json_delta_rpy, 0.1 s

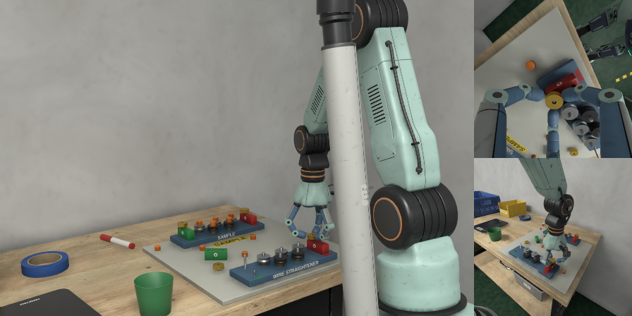R 312 -69 59, 0 0 -100, -46 89 0, 32, tips 0 -24 133, 20 11 132, -21 12 132. Base. Camera -599 803 509, 80 -57 -19, -58 -81 -2

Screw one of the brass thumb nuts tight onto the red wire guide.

{"arm": {"rotation": {"roll": 0.1, "pitch": 0.0, "yaw": 9.4}}}
